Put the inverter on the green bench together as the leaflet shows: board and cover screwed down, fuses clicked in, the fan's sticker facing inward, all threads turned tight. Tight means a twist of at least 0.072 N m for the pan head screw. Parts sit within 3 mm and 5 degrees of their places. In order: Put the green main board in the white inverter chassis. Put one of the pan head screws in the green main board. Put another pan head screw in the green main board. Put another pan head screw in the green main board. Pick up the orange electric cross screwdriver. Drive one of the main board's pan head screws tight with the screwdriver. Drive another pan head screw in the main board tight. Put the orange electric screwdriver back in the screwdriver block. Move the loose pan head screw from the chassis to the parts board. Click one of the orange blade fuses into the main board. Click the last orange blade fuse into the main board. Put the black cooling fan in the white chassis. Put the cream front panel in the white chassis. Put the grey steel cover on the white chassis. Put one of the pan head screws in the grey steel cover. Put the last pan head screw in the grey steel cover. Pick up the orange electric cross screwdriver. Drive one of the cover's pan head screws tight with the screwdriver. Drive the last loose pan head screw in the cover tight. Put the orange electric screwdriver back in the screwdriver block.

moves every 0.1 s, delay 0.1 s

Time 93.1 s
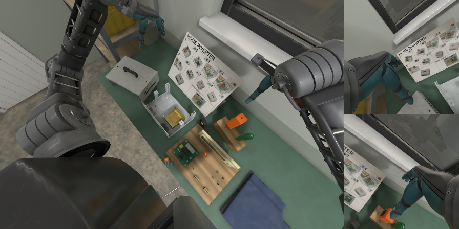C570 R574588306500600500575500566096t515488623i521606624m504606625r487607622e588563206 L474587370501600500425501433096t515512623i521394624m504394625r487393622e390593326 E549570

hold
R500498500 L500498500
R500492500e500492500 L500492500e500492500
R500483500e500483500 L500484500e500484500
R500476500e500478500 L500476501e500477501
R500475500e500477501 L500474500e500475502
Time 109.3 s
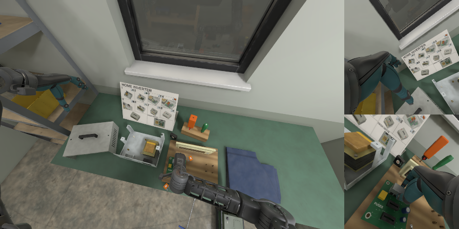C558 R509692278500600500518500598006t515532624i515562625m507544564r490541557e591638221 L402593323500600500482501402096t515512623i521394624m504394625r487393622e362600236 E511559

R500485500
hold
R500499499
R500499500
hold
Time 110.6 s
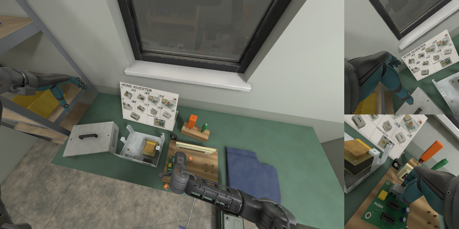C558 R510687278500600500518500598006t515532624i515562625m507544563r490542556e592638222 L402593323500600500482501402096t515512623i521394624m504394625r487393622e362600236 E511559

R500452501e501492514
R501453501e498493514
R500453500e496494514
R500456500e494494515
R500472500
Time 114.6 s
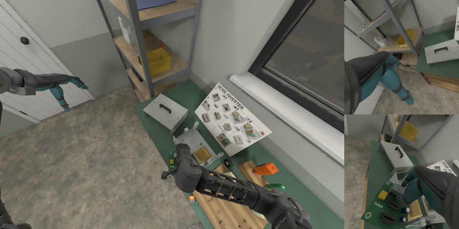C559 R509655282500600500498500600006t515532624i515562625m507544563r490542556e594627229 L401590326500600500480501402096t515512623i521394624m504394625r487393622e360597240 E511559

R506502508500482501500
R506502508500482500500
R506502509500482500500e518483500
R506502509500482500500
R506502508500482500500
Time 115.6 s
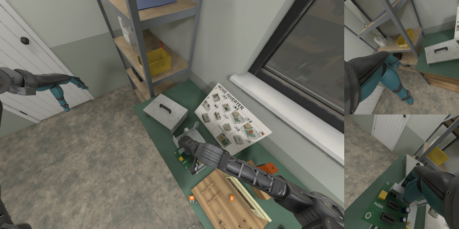C559 R516658290500600500436500577006t515532624i515562625m507544563r490542556e611613228 L401590326500600500480501402096t515512623i521394624m504394625r487393622e360597240 E511559

R506502508500482500500
R506502508500482500500
R506502508500482500500
R506502509500482500500
R506502508500482500500
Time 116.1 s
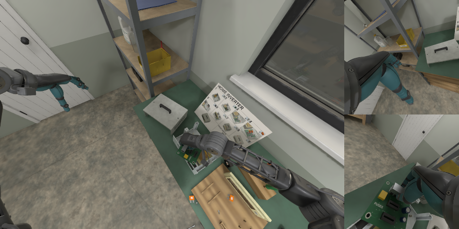C559 R519659295500600500414500551006t515532624i515562625m507544563r490542556e613607231 L401590326500600500480501402096t515512623i521394624m504394625r487393622e360597240 E511559

R506502508500482500500
R506502508500482500500
R506502509500481500500
R505502508500481500500
R506502508500482500500e492496513
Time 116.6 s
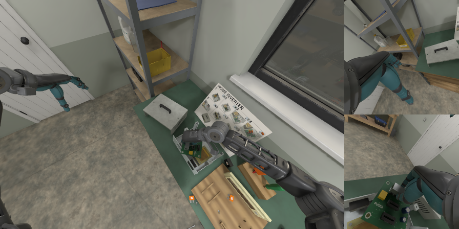C559 R522661299500600500402500519006t515532624i515562625m507544563r490542556e611605235 L401590326500600500480501402096t515512623i521394624m504394625r487393622e360597240 E511559

R506502508500482500500
R506501509500482500500
R505501509500482500500
R506502508500482500500
R506502508500482499500
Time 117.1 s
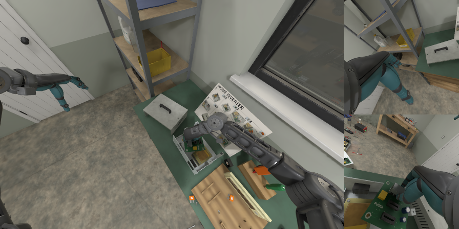C559 R525662303500600500401500486006t515532624i515562625m507544563r490542556e606604242 L401590326500600500480501402096t515512623i521394624m504394625r487393622e360597240 E511559

R506502508500482499500
R505502509500482500500
R505502508500482500500
R505501506500485499500
R504501505500489499500
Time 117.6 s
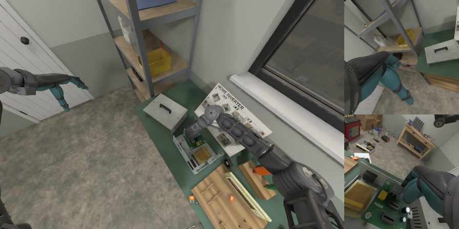C559 R528663307500600500411500454006t515532624i515562625m507544563r490542556e598604249 L401590326500600500480501402096t515512623i521394624m504394625r487393622e360597240 E511559

hold
R501500501500498500500
hold
hold
hold
R499510501500499498500
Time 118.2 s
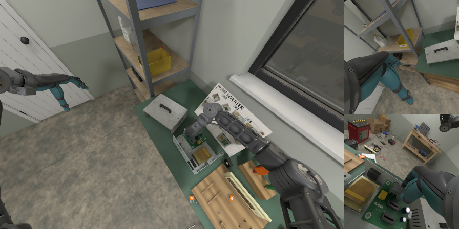C559 R529663308500600500415500448006t515532624i515562625m507544563r490542556e595603251 L401590326500600500480501402096t515512623i521394624m504394625r487393622e360597240 E511559

R498521502500499496500
R498531501500499497500e489507503
R499534501e489509501
R500533501e488511500
R499529501e489510500
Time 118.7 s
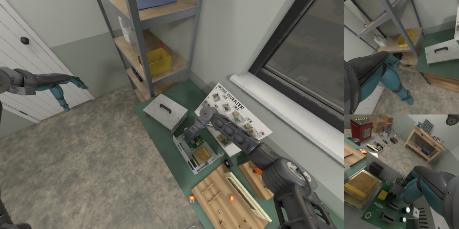C559 R529675309504600499416503446006t515532624i515562625m507544563r490542556e591606252 L401590326500600500480501402096t515512623i521394624m504394625r487393622e360597240 E511559

R499523501e491508500
R500516501e493505500
R499508501
hold
hold
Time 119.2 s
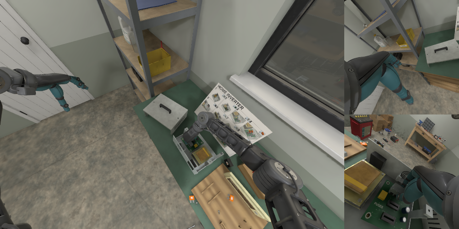C559 R528686310504600500416503446006t515532624i515562625m507544563r490542556e586610253 L401590326500600500480501402096t515512623i521394624m504394625r487393622e360597240 E511559

hold
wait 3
R502501501501501500500
R503503502
R502504502500501500500
R500504501500501500500
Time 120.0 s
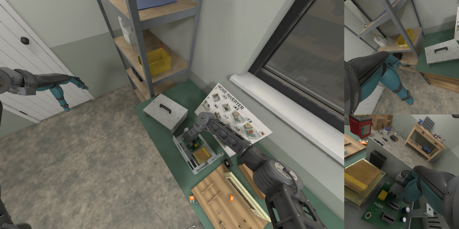C559 R529687310504600500415503447006t515532624i515562625m507544563r490542556e586610252 L401590326500600500480501402096t515512623i521394624m504394625r487393622e360597240 E511559

R500504500
R501505500
R500505500
R499504500
R500504500
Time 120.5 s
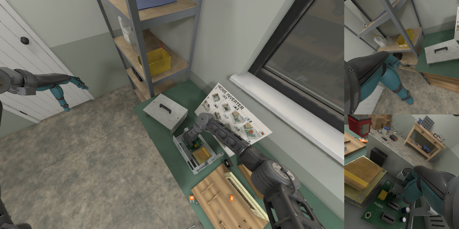C559 R529689310504600500415503448006t515532624i515562625m507544563r490542556e585611252 L401590326500600500480501402096t515512623i521394624m504394625r487393622e360597240 E511559

R500505500
R500505500
R500504500
Rt505539480i507464481m500501499r500501500
R500499500
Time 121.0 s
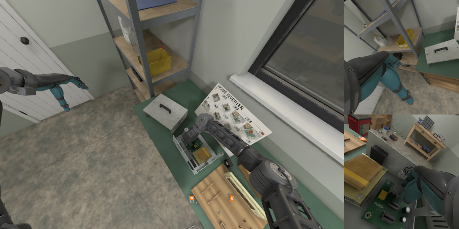C559 R529691310503600500415503448006t515532624i515562625m507544563r490542556e583612252 L401590326500600500480501402096t515512623i521394624m504394625r487393622e360597240 E511559

hold
hold
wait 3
R501501500t504532485i505470486
Rt501513496i501488496
Rt500499500i500501500
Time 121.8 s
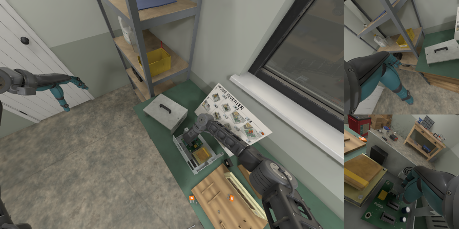C559 R529691310504600500415503448007t516532624i516563625m507545562r490543556e584612252 L401590326500600500480501402096t515512623i521394624m504394625r487393622e360597240 E511559

Rt500497500i500503500
Rt500495500i501504500
Rt500492500i500506500m500499505r500498504
Rt500494500i500506500m500499506r500499505
Rt500497500i499501500m500500506r500499505
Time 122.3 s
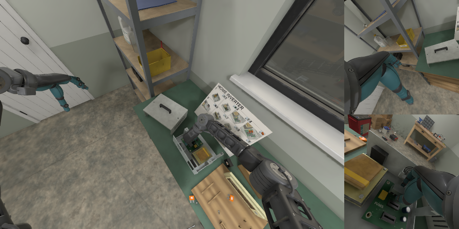C559 R529692310504600500415503448015t515527624i516568625m507545564r490543557e584612252 L401590326500600500480501402096t515512623i521394624m504394625r487393622e360597240 E511559

Rm500500506r500499505
Rt500501500m500499505r500499505
hold
Rm500500502
hold
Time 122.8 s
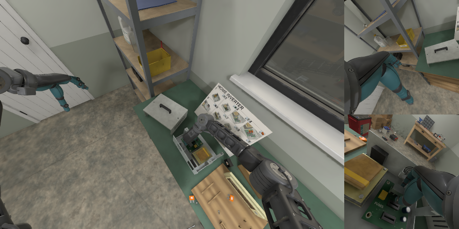C559 R529692310504600500415503448017t515524624i515569625m507543573r490541566e584612252 L401590326500600500480501402096t515512623i521394624m504394625r487393622e360597240 E511559

hold
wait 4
R500482500
R500468500
R501475500
R500492499
